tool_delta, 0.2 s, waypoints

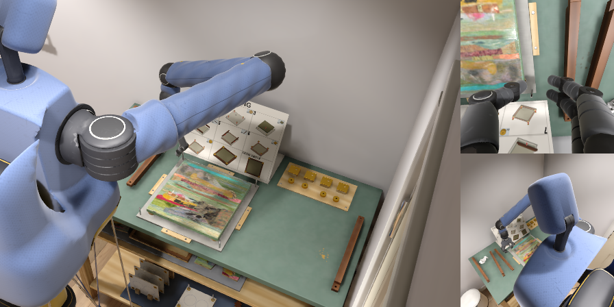R -166 1465 1519, 0 100 0, -84 0 55, 38, tips 0 -31 176, 15 29 178, -15 29 178. Base. Camera 1571, 3 70 72, 100 -5 0

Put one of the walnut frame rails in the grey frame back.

R507524501500501502501t500500499i500500499m500500499 B500500500
